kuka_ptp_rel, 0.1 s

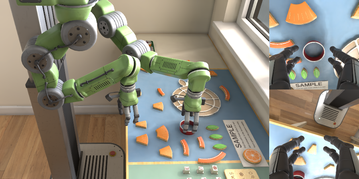R joints -6 -59 52 124 111 158 8, 240 -183 68, 0 0 -100, -33 95 0, 53, tips 18 -34 146, 18 35 146, -18 35 146, -18 -35 147. L joints -43 47 -1 55 134 129 81, 502 -195 47, -1 1 -100, 11 99 1, 86, tips 19 51 147, 18 -51 147, -18 -51 147, -18 51 147. Torso joints 688. Base. Camera 232 -1008 825, 3 80 -60, 100 -3 2

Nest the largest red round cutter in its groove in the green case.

R: PTP_REL {A1 0.05, A2 0.00, A3 -0.02, A4 0.01, A5 0.03, A6 -0.02, A7 -0.03}
R: GRIP(53.5)
L: PTP_REL {A1 -0.07, A2 0.14, A3 -0.15, A4 -0.22, A5 0.23, A6 -0.37, A7 0.30}
L: GRIP(86.9)
